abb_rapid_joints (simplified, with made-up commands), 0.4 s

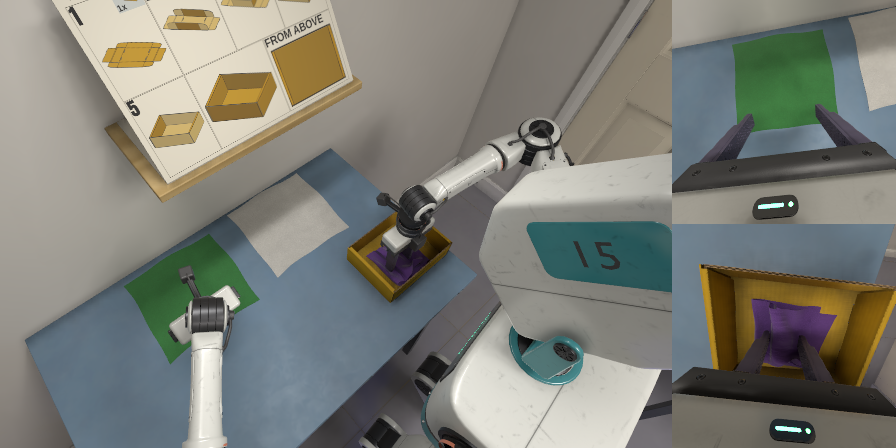R joints 95 44 -104 117 -91 80 81, 391 -165 18, 0 0 -100, -14 -99 0, 52. L joints 75 51 -72 93 -115 74 35, 617 282 76, 47 -5 -88, -11 -99 0, 115. Torso joints 291. Base. Camera 183 332 969, 36 -41 -84, -73 -69 2
T_ROB_R: MoveAbsJ [95.0,43.7,-103.5,117.3,-91.4,79.5,81.4], v10, fine, tool0;
T_ROB_R: g_MoveTo 51.9;
T_ROB_L: MoveAbsJ [75.3,51.2,-71.6,93.1,-114.7,73.8,34.9], v10, fine, tool0;
T_ROB_L: g_MoveTo 114.7;
Set_torso [291.5];
Set_base [0.0,0.0,0.0];

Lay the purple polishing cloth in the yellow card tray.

T_ROB_R: MoveAbsJ [95.0,45.0,-103.8,118.0,-91.9,79.8,80.9], v30, fine, tool0;
T_ROB_R: g_MoveTo 67.7;
Set_base [-0.2,0.0,0.0];
